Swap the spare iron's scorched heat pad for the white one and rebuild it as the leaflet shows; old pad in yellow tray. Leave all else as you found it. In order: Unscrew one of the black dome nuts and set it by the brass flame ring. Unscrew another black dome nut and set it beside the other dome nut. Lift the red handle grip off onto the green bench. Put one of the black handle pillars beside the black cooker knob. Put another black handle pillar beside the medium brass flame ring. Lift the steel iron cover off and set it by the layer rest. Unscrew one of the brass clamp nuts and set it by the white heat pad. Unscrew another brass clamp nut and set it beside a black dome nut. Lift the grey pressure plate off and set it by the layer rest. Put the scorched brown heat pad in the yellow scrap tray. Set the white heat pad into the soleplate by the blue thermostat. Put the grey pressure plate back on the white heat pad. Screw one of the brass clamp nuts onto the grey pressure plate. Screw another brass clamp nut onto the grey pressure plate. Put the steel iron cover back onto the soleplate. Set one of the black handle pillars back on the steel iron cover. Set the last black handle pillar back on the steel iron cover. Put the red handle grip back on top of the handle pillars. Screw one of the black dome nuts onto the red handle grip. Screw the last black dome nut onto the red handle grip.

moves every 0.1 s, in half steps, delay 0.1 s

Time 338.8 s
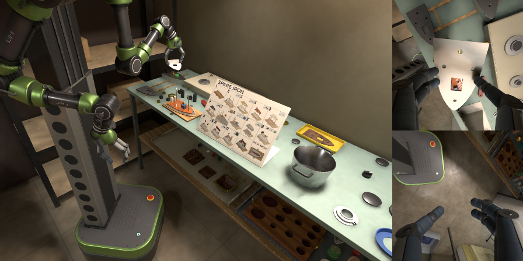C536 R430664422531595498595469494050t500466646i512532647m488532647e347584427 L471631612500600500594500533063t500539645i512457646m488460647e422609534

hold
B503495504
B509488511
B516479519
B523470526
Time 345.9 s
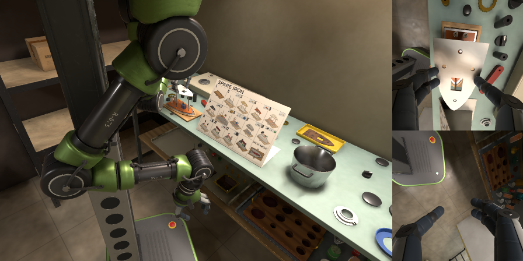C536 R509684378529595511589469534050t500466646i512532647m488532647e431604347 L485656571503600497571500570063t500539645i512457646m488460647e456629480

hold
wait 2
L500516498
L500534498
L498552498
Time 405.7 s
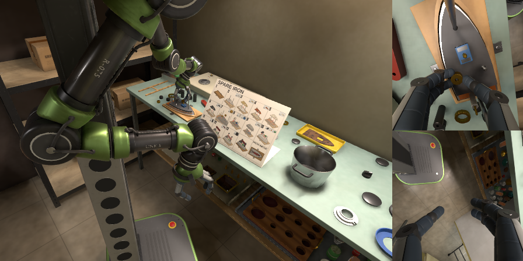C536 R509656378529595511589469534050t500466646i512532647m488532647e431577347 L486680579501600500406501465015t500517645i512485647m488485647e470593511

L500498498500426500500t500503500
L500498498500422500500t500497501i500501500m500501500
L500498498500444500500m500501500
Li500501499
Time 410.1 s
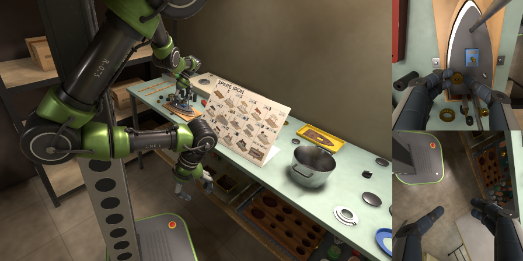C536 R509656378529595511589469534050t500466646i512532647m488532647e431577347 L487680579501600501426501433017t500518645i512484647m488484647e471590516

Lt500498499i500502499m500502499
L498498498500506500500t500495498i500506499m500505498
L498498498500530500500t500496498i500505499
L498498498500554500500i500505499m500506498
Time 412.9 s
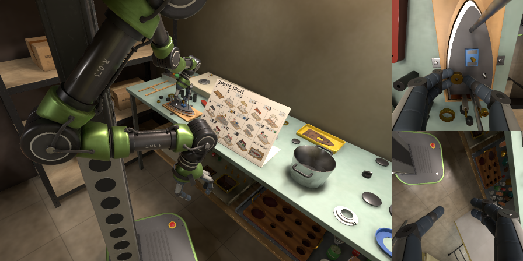C536 R509656378529595511589469534050t500466646i512532647m488532647e431577347 L487680579501600501426501433018t500518645i512483647m488484647e471590516

Lt500498499i500502499m500502498
L500498498500504500500t500494497i500506498m500506497
L500498498500528500500m500508497
L500498498500554500500t500495498i500504499m500507498
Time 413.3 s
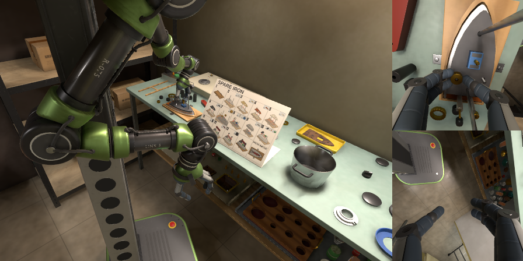C536 R509656378529595511589469534050t500466646i512532647m488532647e431577347 L487680579501600501430501429014t500516645i512485646m488485646e471590516

L498496498500572500500t500494498i500504499m500507498
L498496498500576500500t500495498m500505498
L498496498500554500500t500498500i500501500m500502500
L500498498500524500500t500501500i500499500m500499500
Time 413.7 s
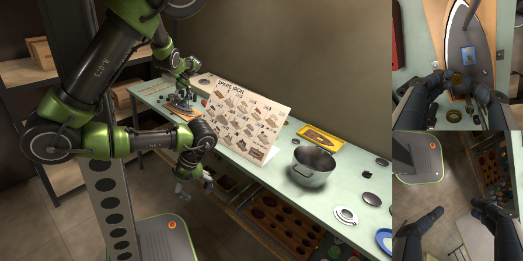C536 R509656378529595511589469534050t500466646i512532647m488532647e431577347 L487680579501600500407501463014t500517644i512486646m488485646e470593511

L500498498500482500500t500502500i500498500m500498500
L500498496500448500500
L500498498500426500500
L500498498500422502500t500498501i500503501
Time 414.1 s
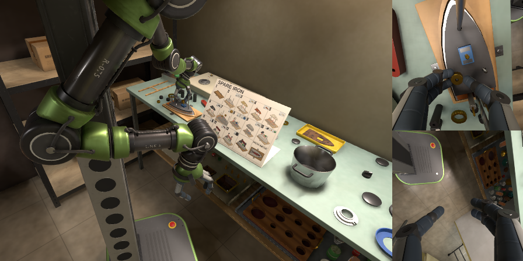C536 R509656378529595511589469534050t500466646i512532647m488532647e431577347 L487680579501600500412501452018t500519645i512484646m488483647e471591514

L500498498500446500500t500497501
L498498498500472500500i500504500
L498498498t500499500i500501500
L500498498500504500500t500495498i500505498m500504499
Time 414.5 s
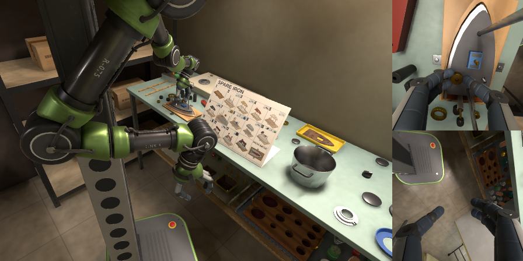C536 R509656378529595511589469534050t500466646i512532647m488532647e431577347 L487680579501600501431501428016t500517646i512485647m488483646e470590517

L500498498500530500500t500490495i500509496m500508497
L498498500500556500500t500487494i500512495m500511496
L498498500500572500500t500490496i500509497m500508498
L498496500500574500500t500492497i500507498m500506498
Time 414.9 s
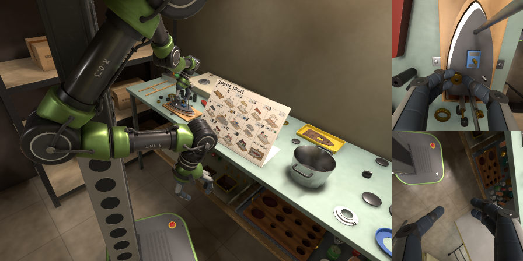C536 R509656378529595511589469534050t500466646i512532647m488532647e431577347 L487680579501600500421501438012t500516645i512487646m488486646e471591515

L500496500502554500500
Lm500506498
hold
hold
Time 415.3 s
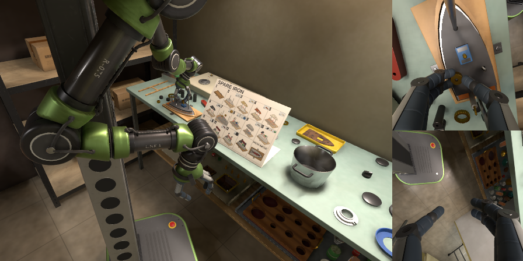C536 R509656378529595511589469534050t500466646i512532647m488532647e431577347 L487680579501600500405501469012t500516645i512487646m488486646e470593510

Lt500490497i500508497m500507498
Lt500489496i500509496m500508497
Lt500488495i500510496m500509497
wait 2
Lt500494498i500505499m500504499
L500498498500496500500t500501500i500501500m500499500
L500498498500474500500t500502500i500499500m500498500
L500498498500446500500t500503500i500497500m500497500
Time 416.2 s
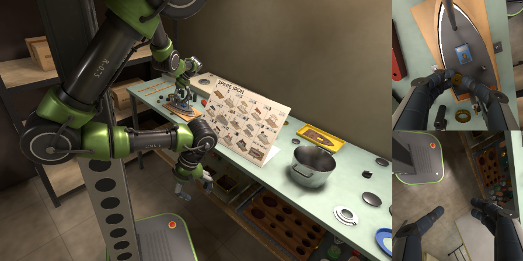C536 R509656378529595511589469534050t500466646i512532647m488532647e431577347 L487680579501600501405501468014t500517645i512487647m488485646e470593511

L500498498500426500500
L500498498500422500500t500499500i500502500m500501500
L498498496498446500500t500493498i500507498m500506499
L498498498t500490497i500509497m500508498
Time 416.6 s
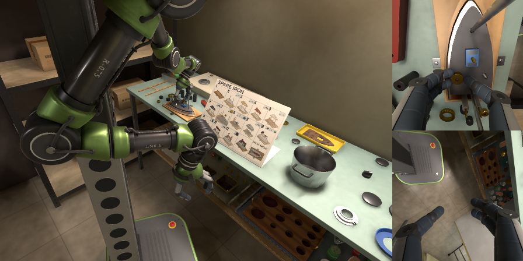C536 R509656378529595511589469534050t500466646i512532647m488532647e431577347 L487680579501600501426501432017t500519645i512486647m488483646e471590516

Lt500494498i500505498m500504498
L498498498500504500500t500495498i500506498m500505498
L498498498500528500500t500494498i500507498m500506498
L498498498500554500500t500493497
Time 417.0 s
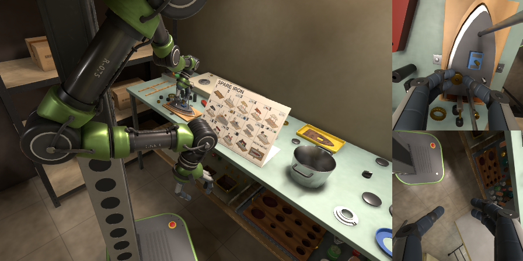C536 R509656378529595511589469534050t500466646i512532647m488532647e431577347 L487680579501600501430501429014t500517644i512487646m488485646e471590516

L498498498500574500500
L498498498500576500500t500495498i500505498m500505498
L498498498502554500500t500498499i500502499m500502499
L498498498502524500500t500501500i500499500m500499500
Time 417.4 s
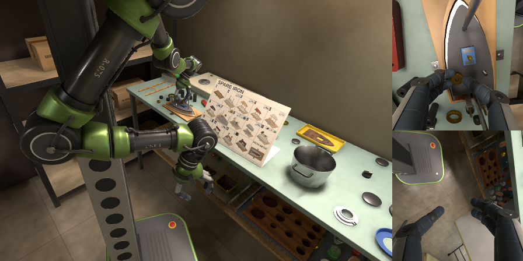C536 R509656378529595511589469534050t500466646i512532647m488532647e431577347 L487680579501600500407501463013t500517644i512487646m488485646e470593511

L500498498502482500500t500502500i500498500m500498500
L500498498500448500500t500502500
L500498498500426500500
L500498498500422500500t500498501i500504500m500499500
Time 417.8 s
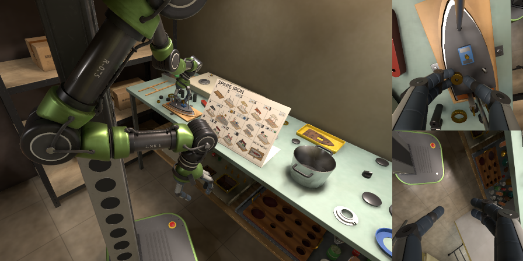C536 R509656378529595511589469534050t500466646i512532647m488532647e431577347 L487680579501600501412502452017t500519644i512485647m488483646e471592514

L500498498500444500500i500505500
Li500501500
L498498498t500499499i500501499m500501500
L498498498500504500500t500493497i500505497m500506498
